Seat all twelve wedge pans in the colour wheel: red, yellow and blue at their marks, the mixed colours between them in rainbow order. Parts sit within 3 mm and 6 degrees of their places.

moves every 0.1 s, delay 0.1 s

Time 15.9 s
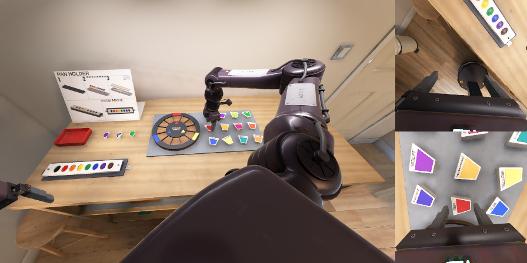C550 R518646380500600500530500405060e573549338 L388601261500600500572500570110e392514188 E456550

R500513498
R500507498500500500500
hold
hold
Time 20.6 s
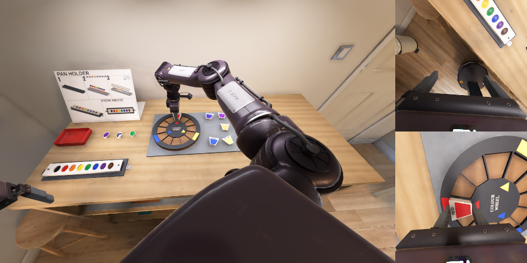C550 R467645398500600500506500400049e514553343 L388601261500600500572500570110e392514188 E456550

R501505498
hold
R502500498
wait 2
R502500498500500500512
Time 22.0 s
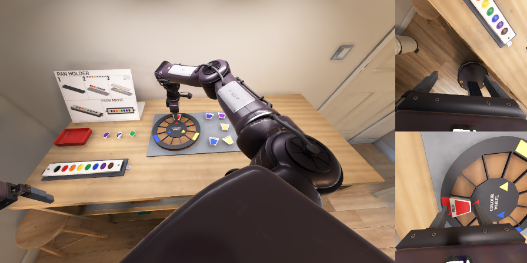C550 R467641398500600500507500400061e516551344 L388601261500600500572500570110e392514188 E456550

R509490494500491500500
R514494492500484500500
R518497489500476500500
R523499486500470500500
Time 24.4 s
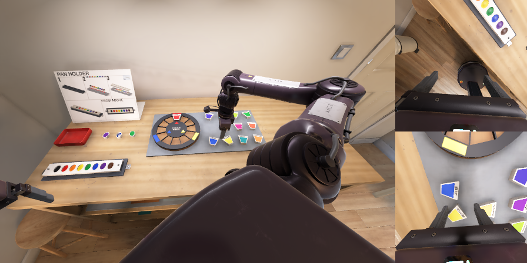C550 R535639360500600500489500599061e594555321 L388601261500600500572500570110e392514188 E456550

R520498488500472500500e514496484
R515500491500479500500e509495489
R510504493500486500500e504496495
R505507496500492500500e501497499
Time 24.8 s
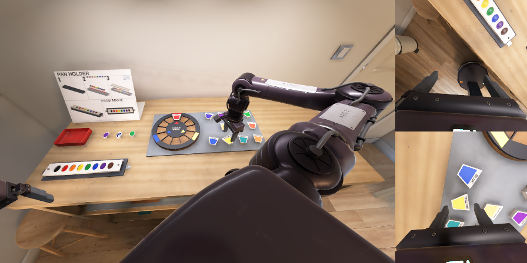C550 R542639357500600500456500590061e599554315 L387601261500600500572500570110e392514189 E456550

R502509498e499497502
R501509498e498497504
R500507498e498497504
R500504499
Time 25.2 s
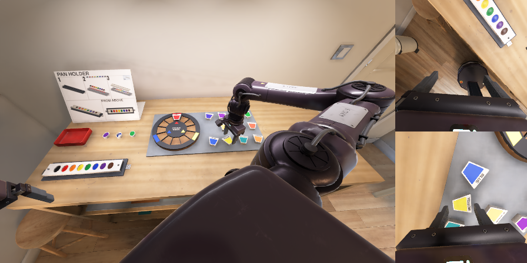C550 R542643356500600500454500589061e599553315 L387601261500600500572500570110e392514188 E456550

R500501499
hold
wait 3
R499499499
hold
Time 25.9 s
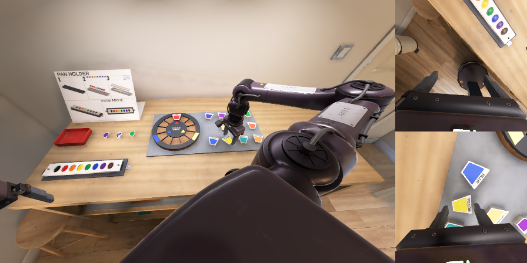C550 R542644356500600500454500589061e599552315 L387601261500600500572500570110e392514188 E456550

R499499499
hold
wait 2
R500504499
R501510499
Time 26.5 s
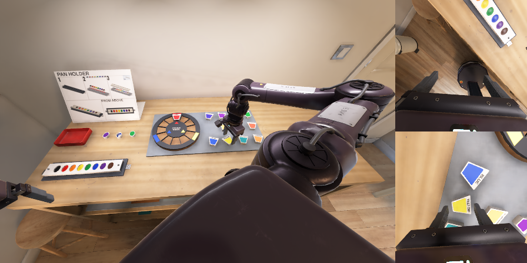C550 R542644356500600500454500589061e598552316 L387601261500600500572500570110e392514188 E456550

R501513499
R501512499
R500507499
hold
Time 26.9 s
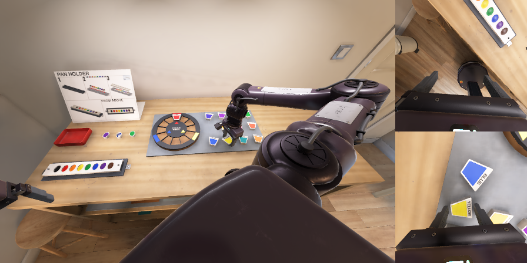C550 R542650356500600500454500589061e597552317 L387601261500600500572500570110e392514188 E456550

hold
R500499498500499500475
hold
hold
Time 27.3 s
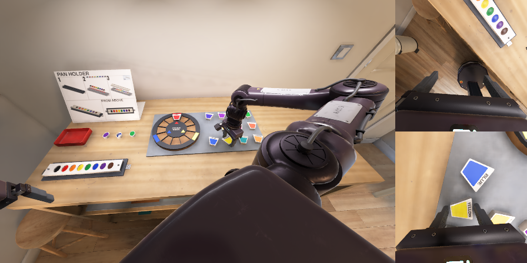C550 R542650356500600500453500588061e597552317 L387601261500600500572500570110e392514188 E456550

hold
hold
hold
hold
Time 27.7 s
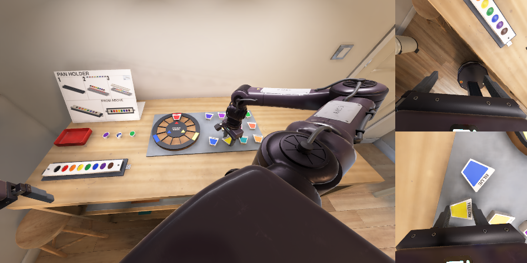C550 R542650356500600500453500588049e597552317 L387601261500600500572500570110e392514188 E456550

hold
R500493499
R500486499
R500481499500501500500
R499479499501503500500
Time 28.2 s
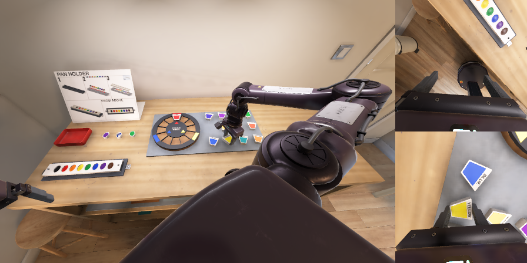C550 R542646356500600500453500589049e598552316 L387601261500600500572500570110e392514188 E456550

R494480499500508500500
R489484500500514500500
R482490503500523499500
R476495504500531500500
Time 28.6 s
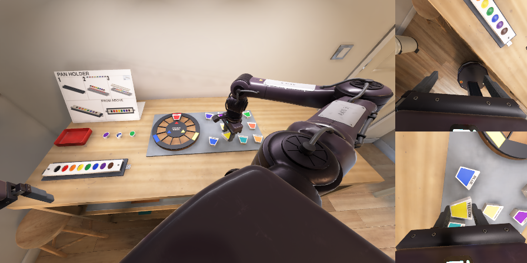C550 R539639357500600500469500595049e598552317 L387601261500600500572500570110e392514189 E456550

R471498505500537500500
R468499505500542500500
R467499504500544500500
R467499504501544500500
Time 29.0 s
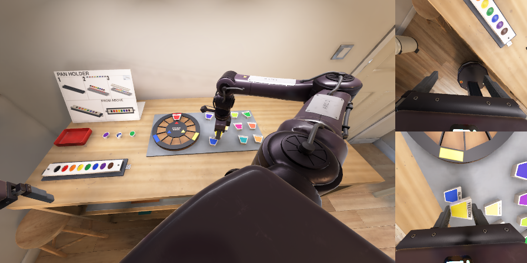C550 R525639360500600500528500596049e590552326 L388601261500600500572500570110e392514188 E456550

R467499505501544500500
R467498506501544501500e472499521
R467498505500544501500e471498520
R467499505500545500500e469499518
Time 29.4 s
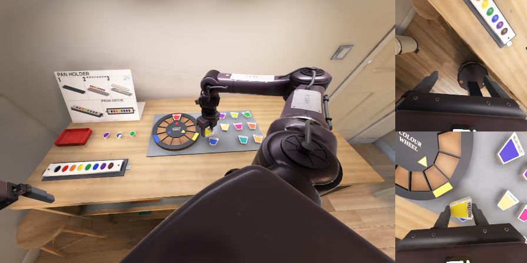C550 R510639363500600500582500557049e578554335 L388601261500600500572500570110e392514188 E456550

R468499505500544500500
R468498505501543500500e468497515
R471499504500540500500e468490513 Le500498503
R474499504500535500500e471486510
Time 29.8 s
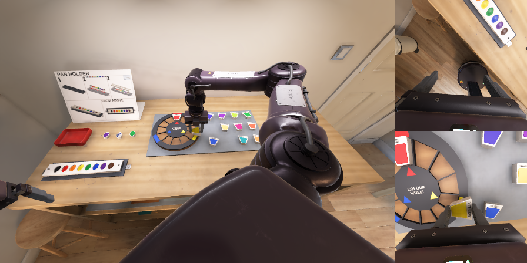C550 R495639365500600500599500486049e562551343 L388601261500600500572500570110e392514188 E456550

R481500503501527500500e477489507
R487501501501519500500e483492504
R494503500500510500500e488497503
R498502500500504500500e493501502
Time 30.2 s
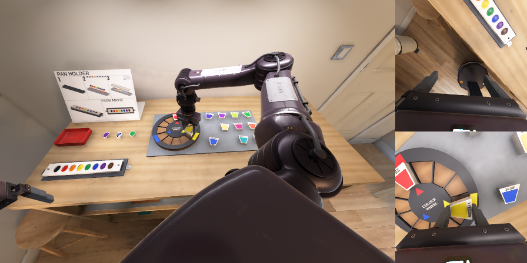C550 R488639367500600500591500458049e555546345 L388600261500600500572500570110e392513188 E456550

hold
hold
hold
hold
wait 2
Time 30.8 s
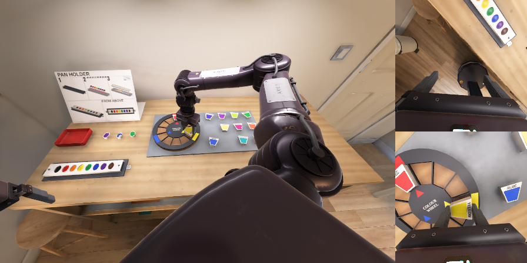C550 R488641367500600500590500456049e554548345 L388602261500600500572500570110e392514188 E456550

R502499499
hold
hold
hold
R500501499
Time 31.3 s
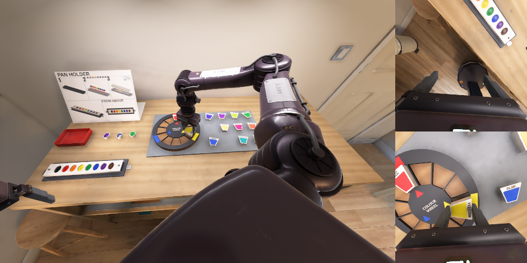C550 R488641367500600500590500456049e555548345 L388602261500600500572500570110e392514188 E456550

R500504499
R500507499
R500508499
R500507498
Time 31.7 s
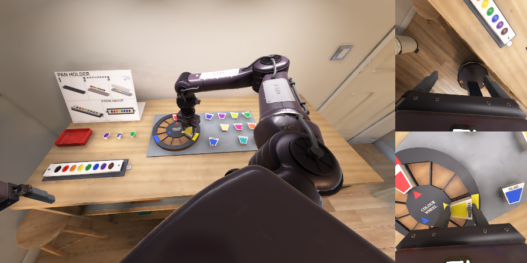C550 R488644367500600500590500456049e554549345 L388602261500600500572500570110e392514188 E456550

R501506498
R501505499
R500505499
hold
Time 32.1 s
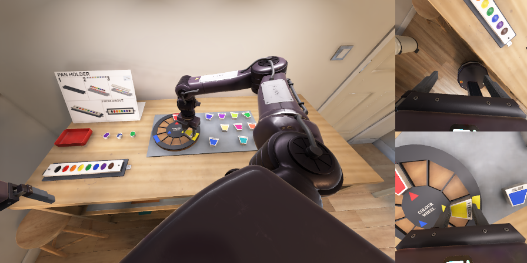C550 R488647367500600500590500456049e554550345 L388602261500600500572500570110e392514188 E456550

hold
R501500499500500500512
hold
hold
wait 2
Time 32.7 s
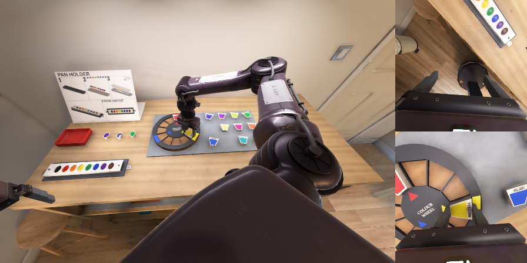C550 R488647367500600500590500456060e553551346 L388602261500600500572500570110e392514188 E456550

R500499499
R500498499
R500493499
R500488499
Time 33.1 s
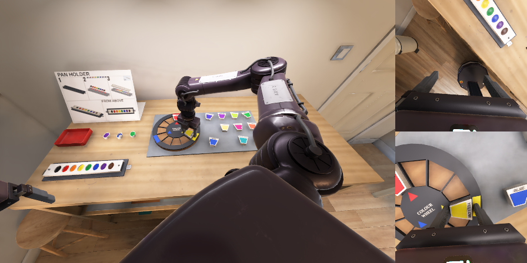C550 R488646367500600500590500456061e554550345 L388602261500600500572500570110e392514188 E456550

R501484498500501500500
R503483497500503500500
R510487495500511500500
R518492493500521500500
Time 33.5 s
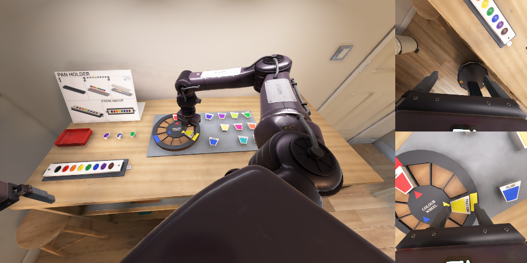C550 R490640366500600500586500449061e557549345 L388602261500600500572500570110e392514188 E456550

R528496489500533500500
R537499486500542500500
R541500484500546501500
R541499484500547500500
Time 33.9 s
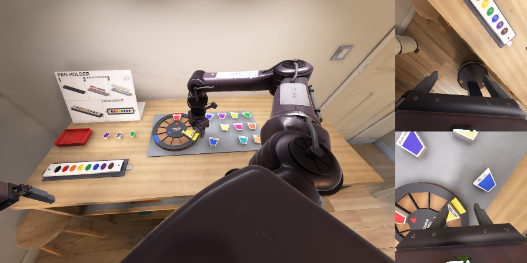C550 R505639361500600501542501409061e573551338 L388602261500600500572500570110e392514188 E456550

R538499485499545500500
R533500487500540500500
R524503490500529500500
R514505493500517500500
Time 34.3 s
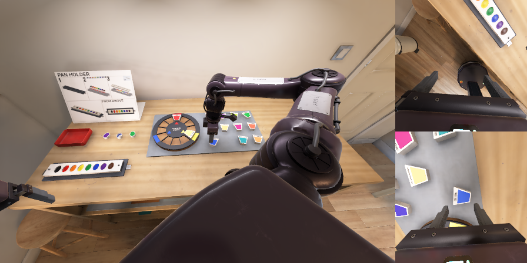C550 R519640356500600501484500401061e585553330 L388601261500600500572500570110e392514189 E456550

R507508496500508499500
R502510498
R500508499
R500505499
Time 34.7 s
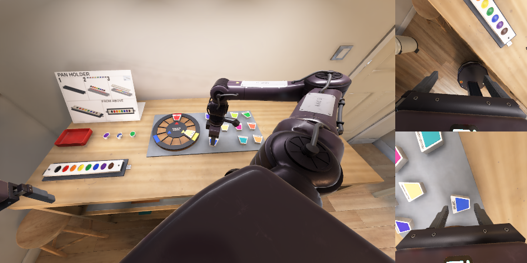C550 R521644355500600500477500403061e586553329 L388602261500600500572500570110e392514189 E456550

R501502499500500500500
hold
hold
hold
R500505499
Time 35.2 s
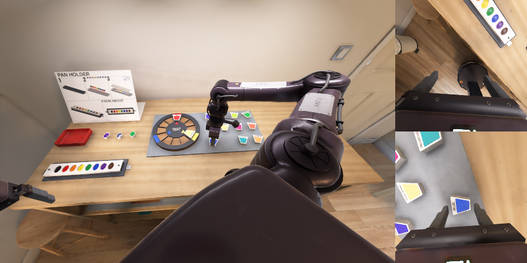C550 R521645355500600500477500403061e586553329 L388602261500600500572500570110e392514188 E456550

R500511499
R500513499500500501500
R500512498
R501507498
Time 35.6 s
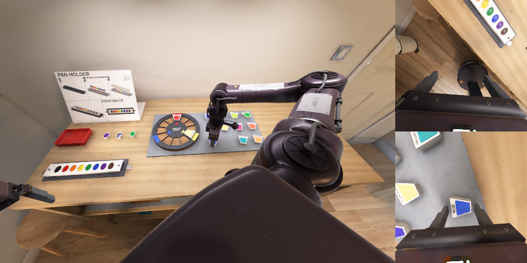C550 R521649355500600500477500403061e585553330 L388602261500600500572500570110e392514188 E456550

R500502499
hold
R500499499500500500475
hold
hold
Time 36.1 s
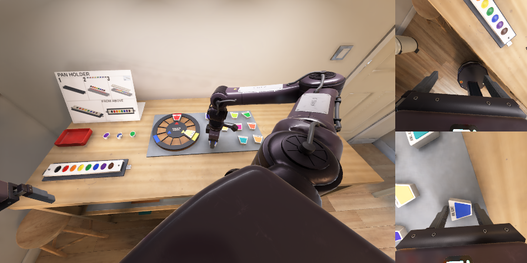C550 R521651355500600500477500403061e585554330 L388602261500600500572500570110e392514188 E456550

hold
hold
hold
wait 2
R500493499
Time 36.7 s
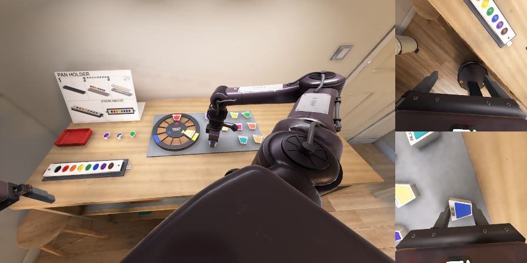C550 R521651355500600500477500403049e585554330 L388602261500600500572500570110e392514188 E456550

R500486499
R500481498
R498479498500498500500
R492480500500492500500
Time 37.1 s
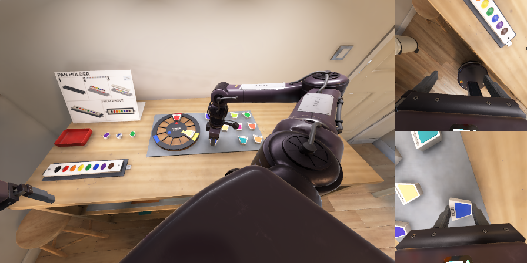C550 R521645355499600500477500403049e586553329 L388602261500600500572500570110e392514188 E456550

R486484501500486499500
R477490502500478499500
R469495503500471500500
R463498504500464500500
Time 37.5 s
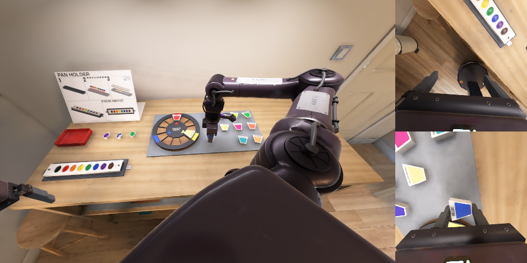C550 R515640356500600500498500400049e581553333 L387602261500600500572500570110e392514189 E456550

R459499504501460500500e463496521
R457499504501458501500e460496520
R457498504501458501500e457492517 Le500500502
R457499504500458500500e454484515
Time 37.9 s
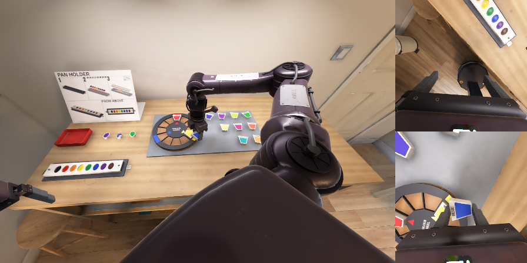C550 R495640358500600500562500421049e561550343 L388602261500600500572500570110e392514188 E456550

R457498505501458500500e450482511
R457498505501458500500
R458498505500458500500
R458498505500458501500
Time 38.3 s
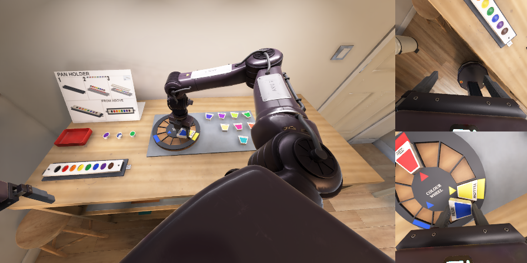C550 R478639361501600500595499468049e546545346 L388601261500600500572500570110e392513188 E456550

R459499505500459501500
R462499504501463501500
R467500503501467500500
R475501502500474500500e467496493
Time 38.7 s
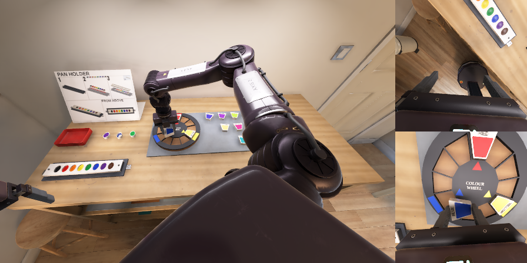C550 R459639363500600500596500529049e527543346 L388601261500600500572500570110e393513188 E456550

R483501501500483501500
R492501501501491501500
R498502500500496500500
hold
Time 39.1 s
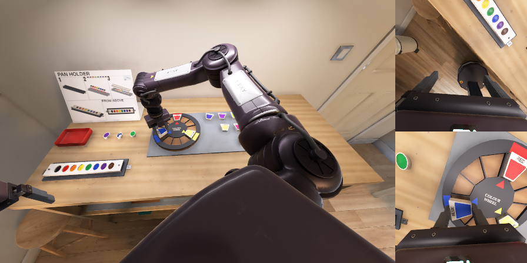C550 R451640364500600500583500555049e517543344 L388601261500600500572500570110e393514188 E456550

hold
hold
R501502499
R501505499
R502507499
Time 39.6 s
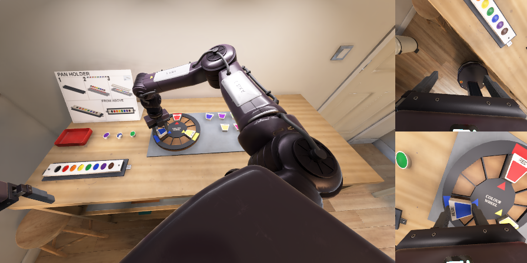C550 R451641364500600500583500556049e517543344 L388601261500600500572500570110e393514188 E456550

R502508499
R501508499
R501507499
R501506499
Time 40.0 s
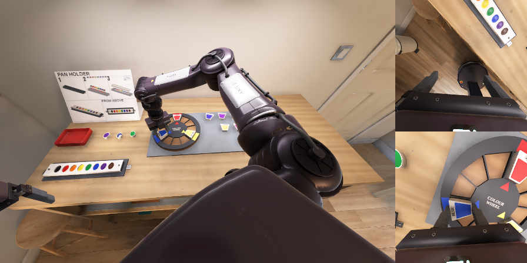C550 R451645364500600500583500556049e516545344 L388601261500600500572500570110e393514188 E456550

R501505499
hold
hold
hold
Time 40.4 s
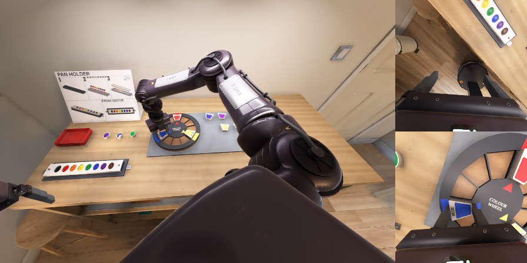C550 R451647364500600500583500556049e516546344 L388601261500600500572500570110e393514188 E456550

hold
R501500499500500500512
hold
hold
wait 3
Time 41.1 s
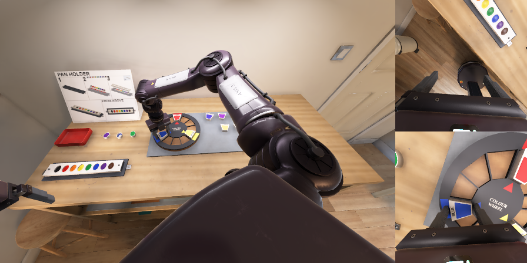C550 R451647364500600500583500556061e516546344 L388601261500600500572500570110e393514188 E456550

R501496499
R501490499
R502486499
R502484499
